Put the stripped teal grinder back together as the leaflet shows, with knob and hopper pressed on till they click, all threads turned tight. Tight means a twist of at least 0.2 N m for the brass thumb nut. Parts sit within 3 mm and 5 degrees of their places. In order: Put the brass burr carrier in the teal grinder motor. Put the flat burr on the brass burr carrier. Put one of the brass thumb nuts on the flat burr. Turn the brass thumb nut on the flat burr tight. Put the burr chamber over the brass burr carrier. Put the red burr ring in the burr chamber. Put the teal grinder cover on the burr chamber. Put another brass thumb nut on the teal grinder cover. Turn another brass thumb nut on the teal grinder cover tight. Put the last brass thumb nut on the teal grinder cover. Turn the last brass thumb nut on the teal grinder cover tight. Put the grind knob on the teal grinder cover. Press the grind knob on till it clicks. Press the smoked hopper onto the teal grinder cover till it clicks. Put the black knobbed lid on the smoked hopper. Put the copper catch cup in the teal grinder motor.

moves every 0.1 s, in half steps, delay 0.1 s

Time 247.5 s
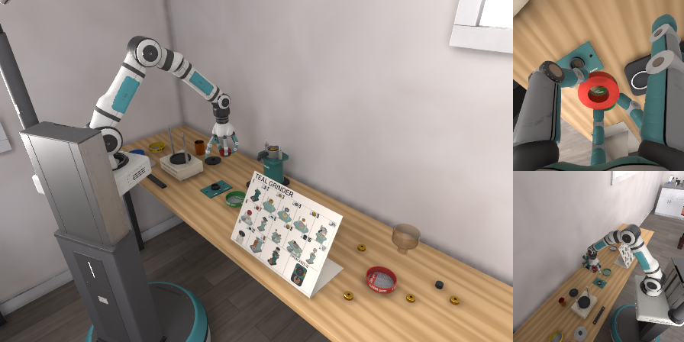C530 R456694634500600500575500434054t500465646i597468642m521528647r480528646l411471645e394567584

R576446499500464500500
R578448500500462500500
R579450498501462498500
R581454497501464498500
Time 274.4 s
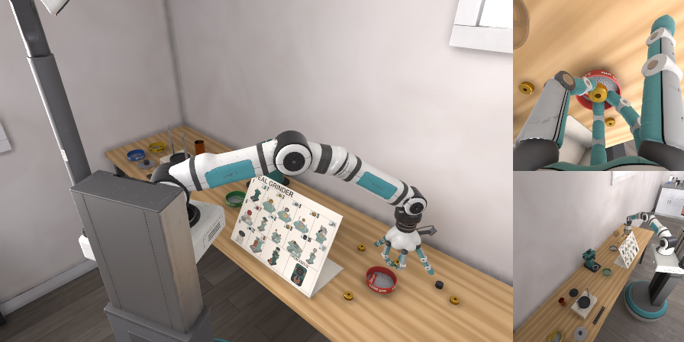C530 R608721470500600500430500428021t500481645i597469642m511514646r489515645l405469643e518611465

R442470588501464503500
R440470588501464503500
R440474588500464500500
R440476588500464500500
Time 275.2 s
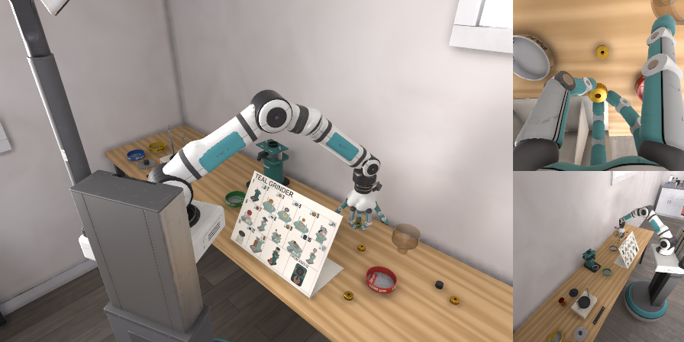C530 R582711512500600500481500402021t500481645i597469642m511514646r489515645l405469643e503588486

R448482593501464503500
R449476592501464503500
R449470592500464500500
R450468590501466498500
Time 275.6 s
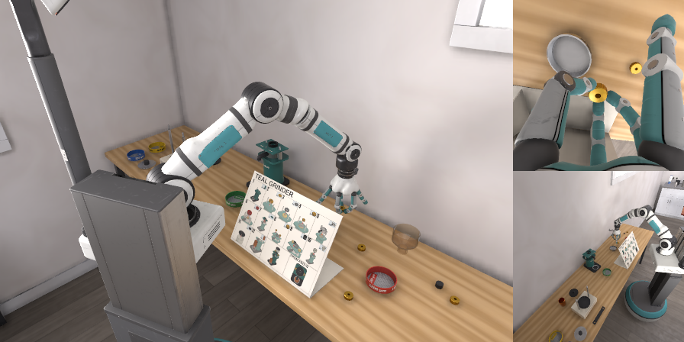C530 R572707533500600500508500400021t500481645i597469642m511514646r489515645l405469643e497585495

R454470580502468501500
R461472568502472501500
R469476554502478501500
R477482540500484500500t500513493r506491495
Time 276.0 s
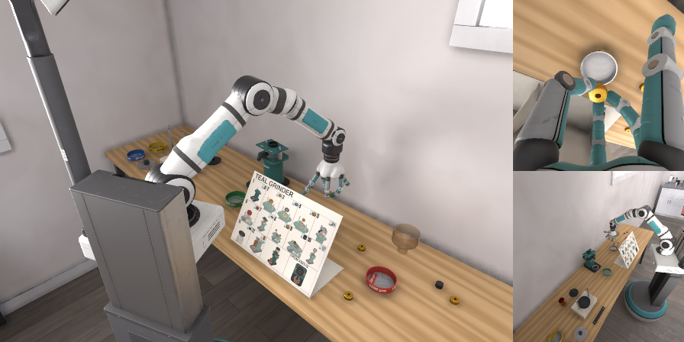C530 R562701550500600500531500405021t500481645i597469642m511514646r489515645l405469643e491583501

R487490521
R496496505502498501500
hold
R499498497
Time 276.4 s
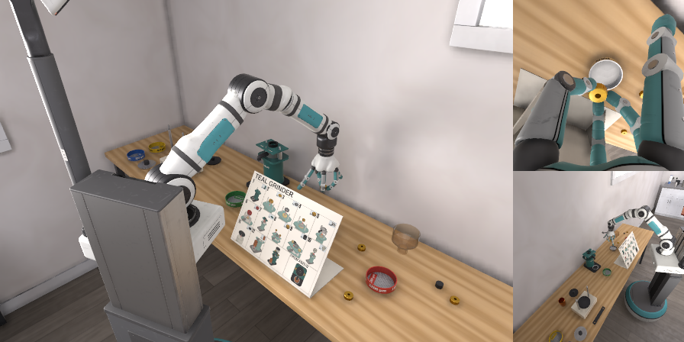C530 R560700554500600500536500407021t500481645i597469642m511514646r489515646l405469643e490583502

R498496499
R498488499e501494503
R498474499e501478503
R499458497e501464503
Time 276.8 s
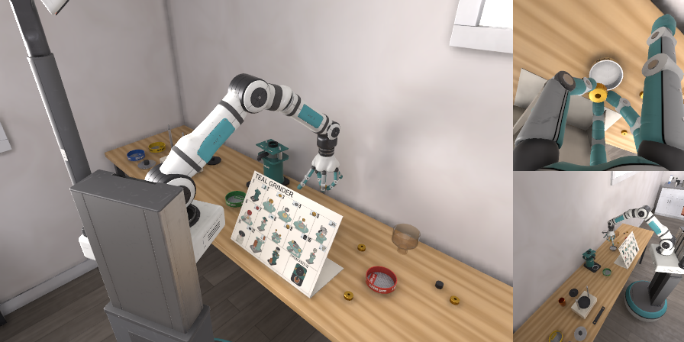C530 R560698554500600500536500407021t500481645i597469642m511514646r489515646l405469643e490581502

R497448497e498456499
R499446497e498456499
R498450499e499460502
R498458499e501464503
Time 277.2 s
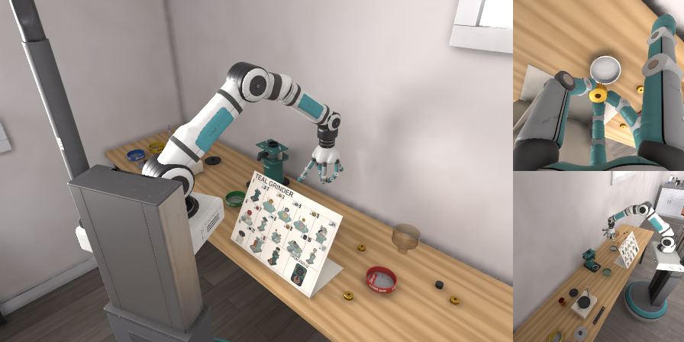C530 R560689554500600500536501407021t500481645i597469642m511514646r489515646l405469643e490573502

R498462499e501466503
R499462497e501466503
R499462497e501466503
R498472499e505470504
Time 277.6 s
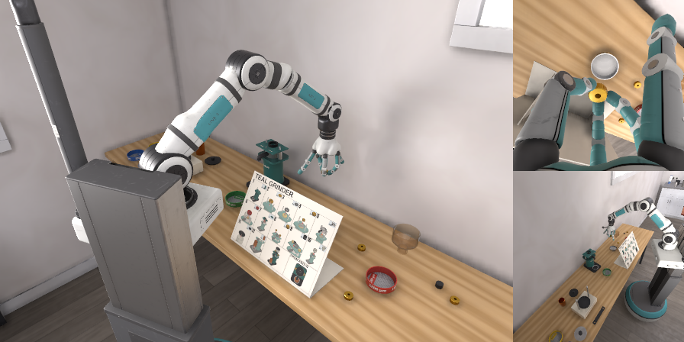C530 R560681554500600500536501407021t500481645i597469642m511514646r489515646l405469643e490565502

R498486499e504482506
hold
hold
hold
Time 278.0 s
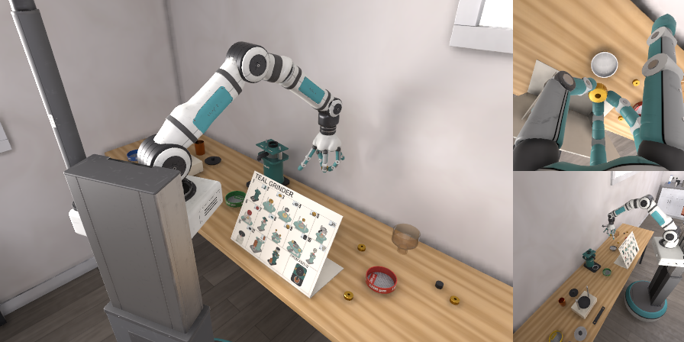C530 R560677554500600500536500407021t500481645i597469642m511514646r489515646l405469643e491561502

hold
R488494514498492499500
R478490537498482499500
R468486556500474500500
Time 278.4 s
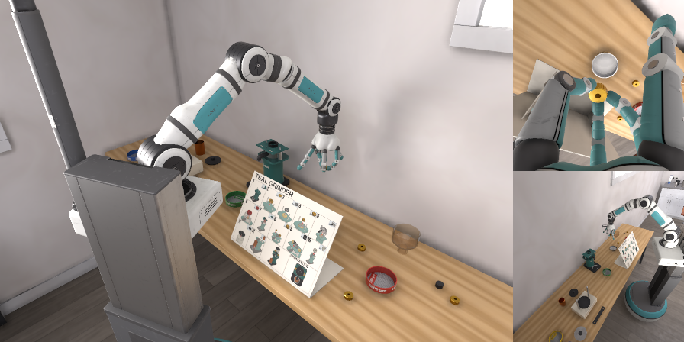C530 R558677558500600500542500409021t500482645i597469642m511514646r489515646l405469643e489561504

R462482566500468500500
R455484572500464500500
R450488574500462500500
R446492573500462500500
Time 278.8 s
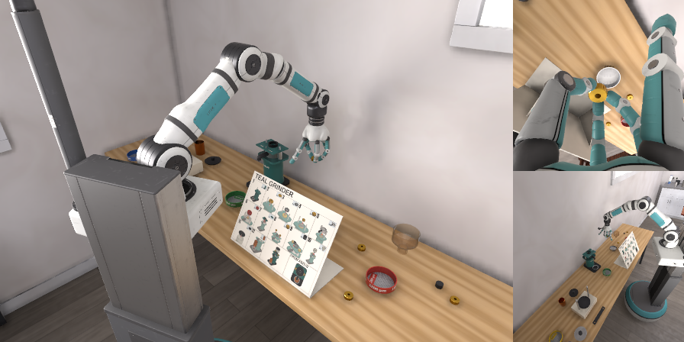C530 R551674571500600499561499421021t500482645i597469642m511514646r489515646l405469643e486562509

R446494573502462501500
R450490574502464501500
R453484576500464500500
R455482577500462500500
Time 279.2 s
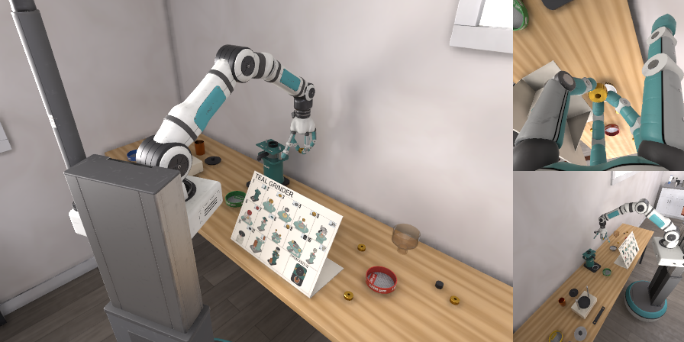C530 R540673588500600499580500441021t500482645i597469642m511514646r489515646l405469643e481565516

R458484576500462500500
R460486576502462501500
R459492578502464501500
R459506578502464501500
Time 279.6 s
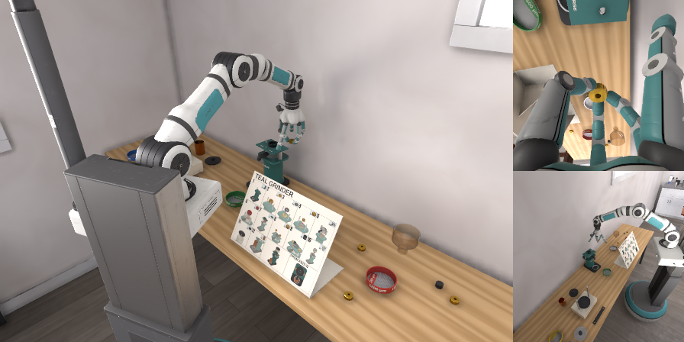C530 R530670607500600499595500469021t500482645i597469642m511514646r489515646l405469643e476574527

R462520575500464500500
R470536561500464500500
R476546547502468501500
R484546528502476501500
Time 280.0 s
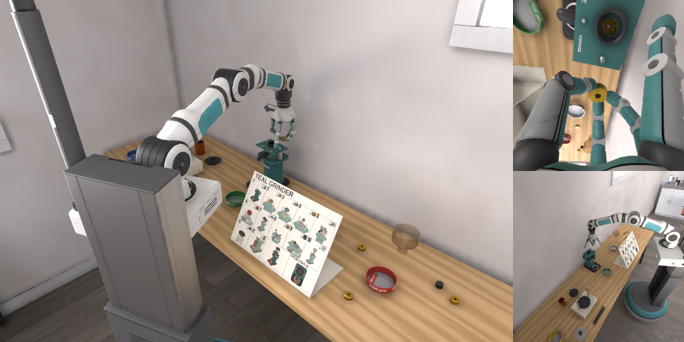C530 R523677621500600499600500495021t500482645i597469642m511514646r489515646l405469643e474590535

R493536512502486501500
R499518502500492500500
R499504497
R499496497503500499500
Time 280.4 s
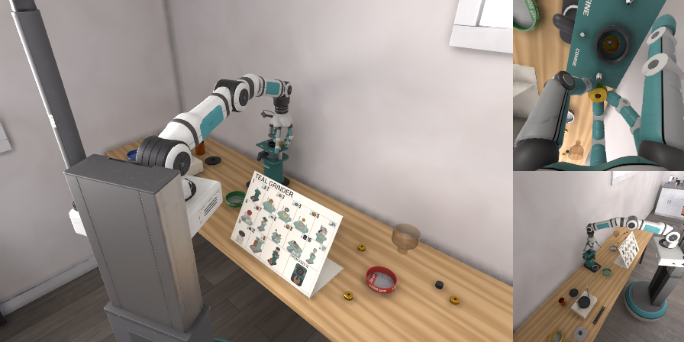C530 R522683624500600499600500503021t500482645i598469642m511514646r489515646l405469643e474596537

hold
hold
hold
hold
R500498496
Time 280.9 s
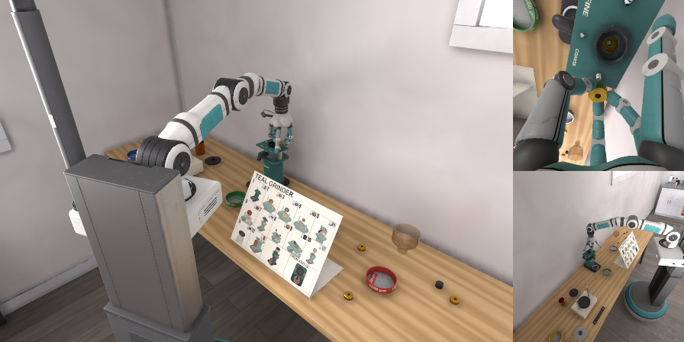C530 R522683624500600500600500502021t500482645i597469642m511514646r489515646l405469643e474594536

R502498494
R502498494
hold
hold
hold
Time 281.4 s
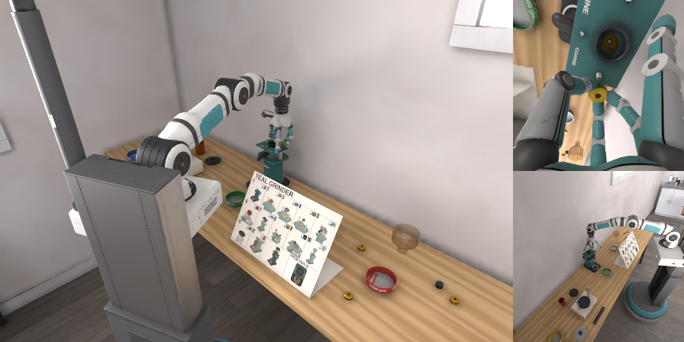C530 R522683623500600500600500502021t500482645i597469642m511514646r489515646l405469643e474594536

R496498498
R494500500
R492504503
R492504503
R492504503
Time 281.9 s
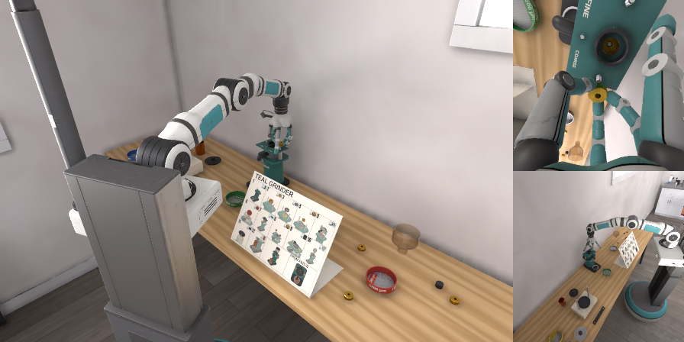C530 R521683624500600500600500502021t500482645i597469642m511514646r489515646l405469643e474595537

R492502503
R493504501
R496506498
R500508496
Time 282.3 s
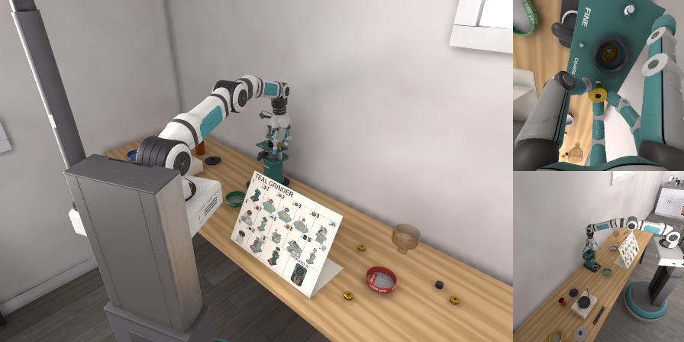C530 R519685625500600500600500502021t500482645i597469642m511514646r489515646l405469643e473597537

R502506496
R502504496
R500504496
R500506496
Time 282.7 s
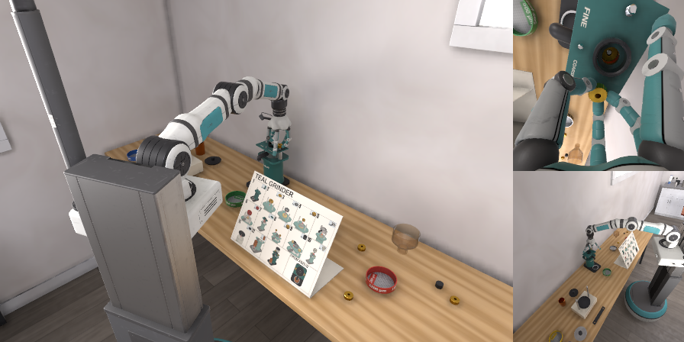C530 R520687625500600500600500502021t500482645i597469642m511514646r489515646l405469643e473598538

R500508496
R499508497
hold
hold
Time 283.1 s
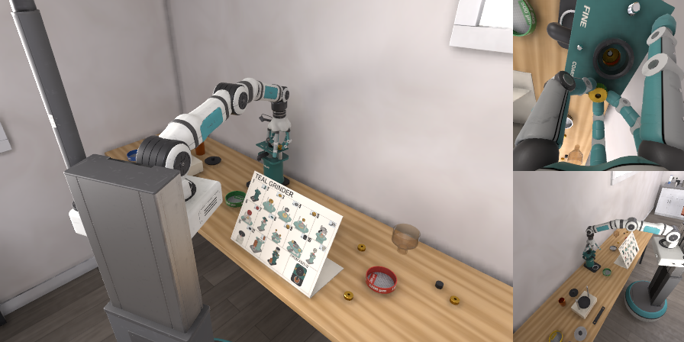C530 R520689625500600500600500502021t500482645i597469642m511515646r489516646l405469643e474599538

R500500496499538502500t500517490i503499498m492488492r508489493
R500500496499572502500l496499497
R499500497500554500500t500506497i501500500m497496498r503496498l498499499
Rt500499500i498501501m500501500r499500500l499500500
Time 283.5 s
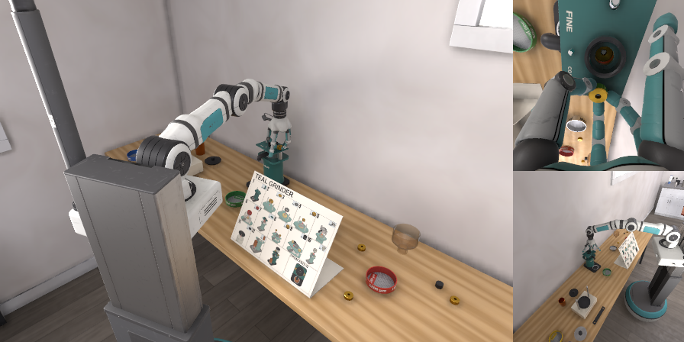C530 R520689625499600500597500476021t500482645i599468641m511515646r489516646l405469643e474600538

R499500497500504500500t500499500r499500500
Rt500499500i499500501m500501500r499500500
Rt500499500i498501502m501501500r499500500
Rt500496500i502499499m503503500r498502500l497499498
